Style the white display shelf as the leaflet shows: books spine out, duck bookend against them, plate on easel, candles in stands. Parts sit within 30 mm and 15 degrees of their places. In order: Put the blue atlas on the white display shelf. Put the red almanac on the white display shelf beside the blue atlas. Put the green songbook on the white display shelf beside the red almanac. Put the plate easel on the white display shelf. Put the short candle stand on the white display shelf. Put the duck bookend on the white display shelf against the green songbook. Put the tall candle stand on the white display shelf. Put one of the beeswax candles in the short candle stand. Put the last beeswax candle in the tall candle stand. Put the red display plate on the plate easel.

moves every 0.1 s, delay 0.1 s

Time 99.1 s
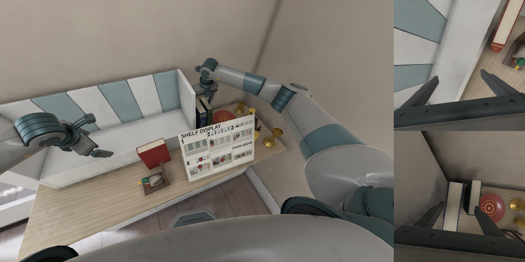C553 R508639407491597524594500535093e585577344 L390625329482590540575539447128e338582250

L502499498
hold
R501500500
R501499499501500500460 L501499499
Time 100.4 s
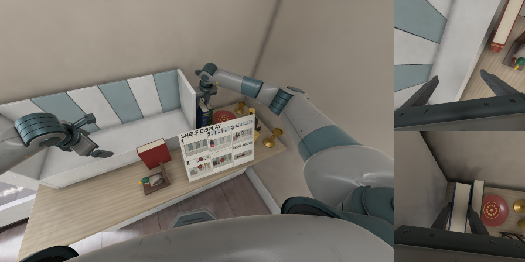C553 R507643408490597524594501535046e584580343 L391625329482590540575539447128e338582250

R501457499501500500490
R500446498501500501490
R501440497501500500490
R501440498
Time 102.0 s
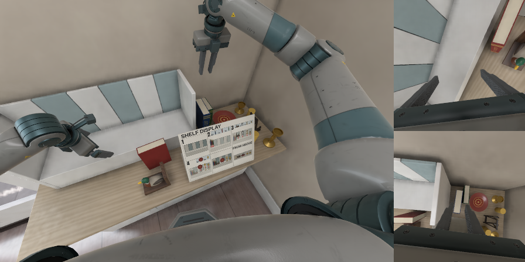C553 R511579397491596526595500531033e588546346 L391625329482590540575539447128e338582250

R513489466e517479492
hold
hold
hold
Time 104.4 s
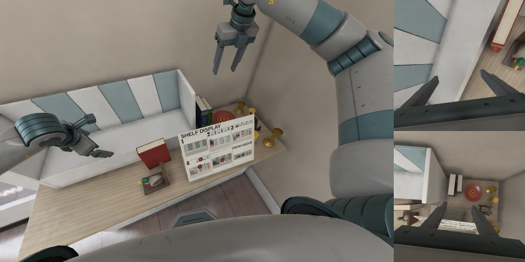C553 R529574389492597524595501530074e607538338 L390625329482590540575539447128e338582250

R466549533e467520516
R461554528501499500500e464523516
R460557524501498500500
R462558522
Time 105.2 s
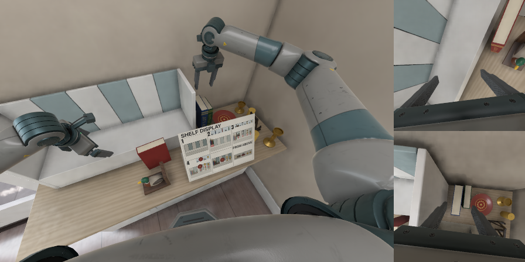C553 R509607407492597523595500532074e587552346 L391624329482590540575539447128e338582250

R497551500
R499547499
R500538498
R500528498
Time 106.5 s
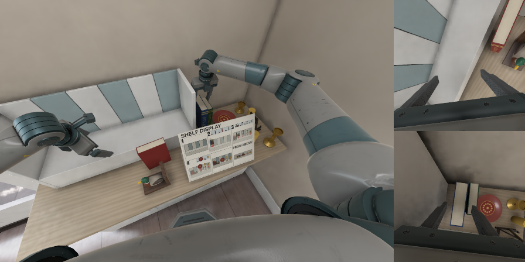C553 R507630408492597524595500533074e585566346 L391624329482590540575539447128e338582250

R499528507
R499527507
R499522505
R499516503
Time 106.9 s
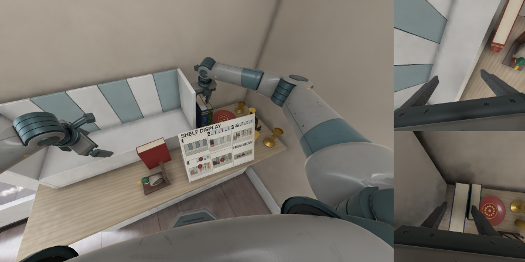C553 R506639410492597525594500533074e583570346 L391624329482590540575539447128e338582250

hold
R501503500 L501499499
hold
R501500499500499501460
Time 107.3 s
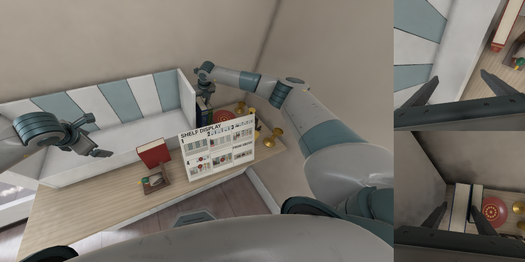C553 R506642411492596525594500533074e582572346 L391624329482590540575539447128e338582250

R501499499500499501460
R501499499500500500460
R501499499500500500460
R501498499500500500490
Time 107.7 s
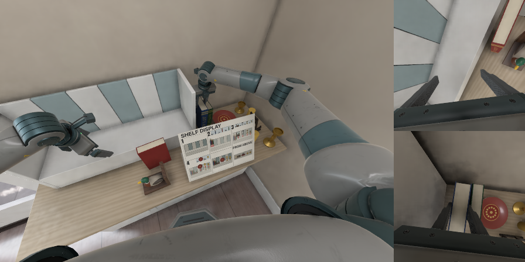C553 R506642411491596525594500534044e582573345 L391624329482590540575539447128e338582250

R501494499500500500490
R502489499500500500490
R502479499
R502470500
R501468500
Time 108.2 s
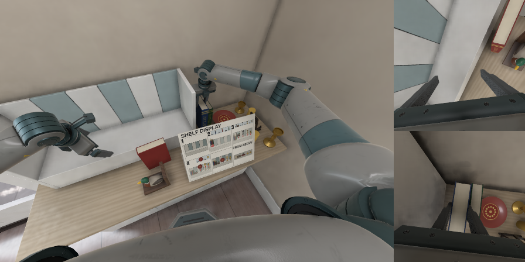C553 R506640411492597524594500534044e582572345 L391624329482590540575539447128e338582249

R501471498
R502480498
hold
hold
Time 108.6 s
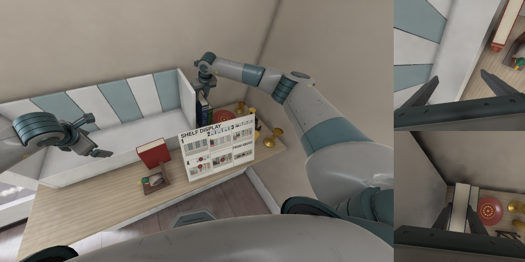C553 R506633411491597524594500534044e583568346 L391624329482590540575539447128e338582250

hold
hold
R501490498
R501483498
R501470498
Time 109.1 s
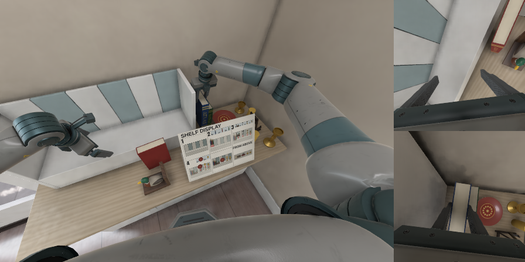C553 R506632411491597524594500534044e583567346 L391624329482590540575539447128e338582250

R501460498
R501451498
R501446498
R501445498
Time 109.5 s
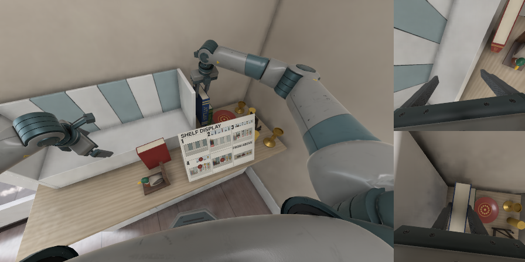C553 R506620411491597524594500534044e583562347 L391624329482590540575539447128e338582250

R501445499
R501445499
R501444499
R500440498
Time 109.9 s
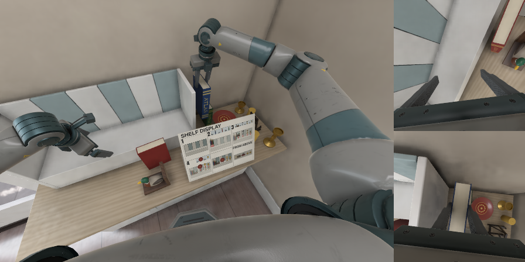C553 R507604411491597524594500534044e583553347 L391624329482590540575539447128e338582250

R500435498501501501500
R500429498501503501500
R500425498501504501500
R499424498501506500500
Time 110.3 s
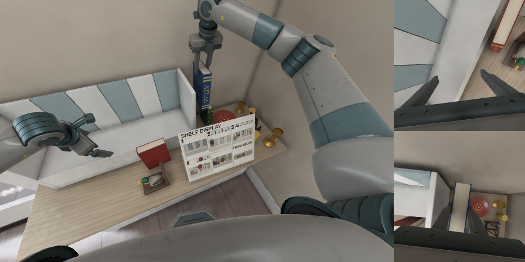C553 R506584411491597524595500532044e580543348 L391624329482590540575539447128e338582250

R499423499502507500500
R498423498502508500500
R498423497501508501500e477452493
R495423493501508501500e476445489
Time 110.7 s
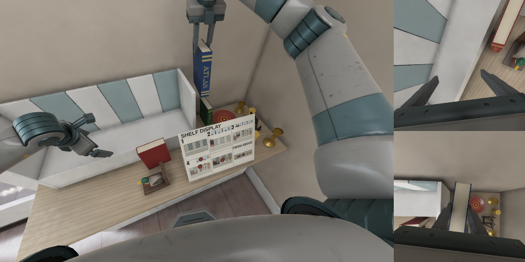C553 R506560411494597525597500525044e574529347 L391624329482590540575539447128e338582250

R491425488501508502500e476440485
R484430479501508502500e477441481
R477438468501508502500e478444479
R469453457502508502500e482456482
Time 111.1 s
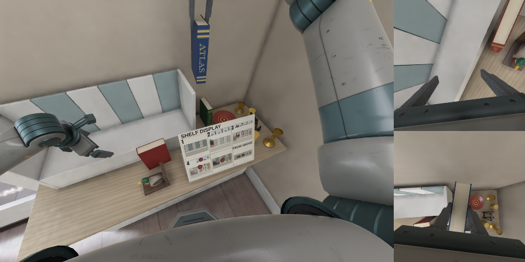C553 R502539407494597525599502516044e567512343 L391625329482590540575539447128e338582249

R464469448502508502500e487464483
R461487443501508502500e490473486
R460500441500508503500e489482491
R460514443500508502500e487492496
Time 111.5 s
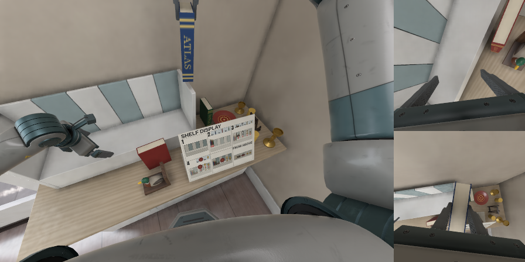C553 R489530392495596527600504506044e564498338 L391625329482590540575539447128e338582250

R461525446500507502500e486500500
R464536452500507502500e485507504
R467544458499507503500e484513507
R471552465499506502500e485519510
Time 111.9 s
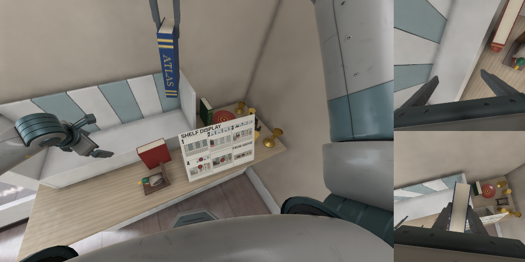C553 R476539376495596528600506498044e560497337 L391625329482590540575539447128e339582250

R476557472499505502500e485523512
R481557479500504501500e486525512
R485551484e488524511
R491538489e490518508
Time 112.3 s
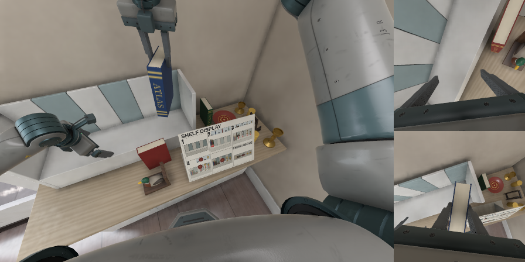C553 R467558368494596529599508492044e556503340 L391625329482590540575539447128e339582250

R495525493e494514506
R498511495e496507503
R500503497500500501500e498505502
Re499502501
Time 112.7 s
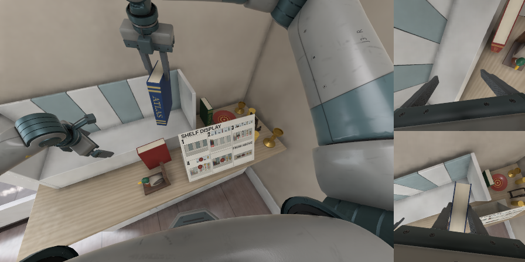C553 R465568366495596528599508491044e554508342 L391625329482590540575539447128e339582250

R502496498500500501500
hold
R502496498
hold
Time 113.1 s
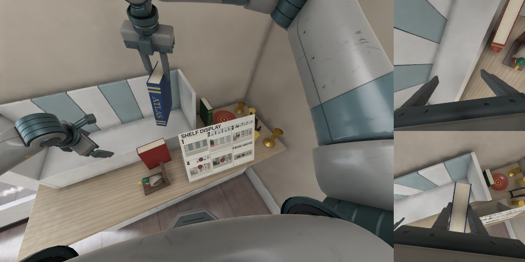C553 R465568366494596528599509491044e554508343 L391625329482590540575539447128e339582250

B500501501
B497508508
B493521521
B488536535
R492494493 B484547546
